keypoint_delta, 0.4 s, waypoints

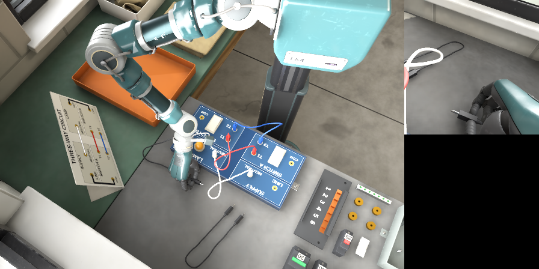R -78 1108 351, 33 93 -18, -49 0 -87, 1, tips 17 35 106, 19 57 107, 7 44 65, -9 41 58, -21 40 52. Base. Camera 1113, -4 90 43, 100 5 0

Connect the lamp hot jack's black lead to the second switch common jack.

R507422516484505507490505514t503520488i503481487m500501498r499500499l500500500
